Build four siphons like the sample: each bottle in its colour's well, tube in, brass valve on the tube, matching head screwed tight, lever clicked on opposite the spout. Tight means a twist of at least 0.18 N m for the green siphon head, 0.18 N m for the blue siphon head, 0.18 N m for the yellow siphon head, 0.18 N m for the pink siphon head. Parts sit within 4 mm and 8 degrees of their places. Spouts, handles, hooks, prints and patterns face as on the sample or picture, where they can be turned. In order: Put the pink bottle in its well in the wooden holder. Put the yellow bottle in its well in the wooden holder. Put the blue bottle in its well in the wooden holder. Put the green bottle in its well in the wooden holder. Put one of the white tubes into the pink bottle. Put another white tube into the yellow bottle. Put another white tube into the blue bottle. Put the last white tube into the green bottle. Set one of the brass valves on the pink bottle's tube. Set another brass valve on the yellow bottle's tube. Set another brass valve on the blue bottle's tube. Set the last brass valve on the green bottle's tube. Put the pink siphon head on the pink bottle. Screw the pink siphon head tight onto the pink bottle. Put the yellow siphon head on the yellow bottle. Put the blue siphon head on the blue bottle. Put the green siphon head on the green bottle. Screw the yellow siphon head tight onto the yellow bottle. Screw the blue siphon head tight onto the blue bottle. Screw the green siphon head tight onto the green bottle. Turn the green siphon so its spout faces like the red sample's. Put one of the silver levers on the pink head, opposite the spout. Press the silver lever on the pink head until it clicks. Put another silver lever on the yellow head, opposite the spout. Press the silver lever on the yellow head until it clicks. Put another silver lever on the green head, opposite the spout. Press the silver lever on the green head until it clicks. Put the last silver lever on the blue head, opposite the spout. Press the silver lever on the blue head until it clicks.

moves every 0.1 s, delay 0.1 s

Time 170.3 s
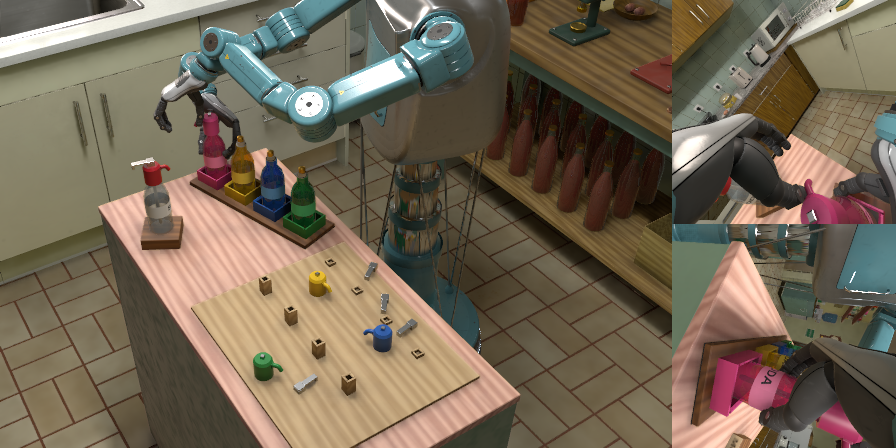C539 R429777667481557420597500477048t516510624i521573626m504572624e470739749 L412754663501600500597499524054t513489624i524420625m507420625e489721620

L527501523t502499500
L534501506
L534501490
L526501475
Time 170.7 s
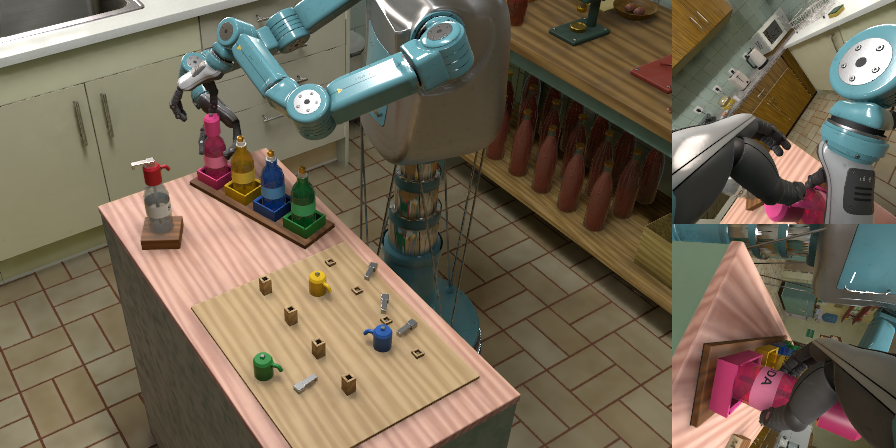C539 R430778667481557420597500477048t515510624i521573626m504572625e470740749 L421754672499600500597501524050t515485624i524420625m507420625e489724621

L512501466
L494501466t500502500
L479501471t499502501e502491488
L468500485t499502501
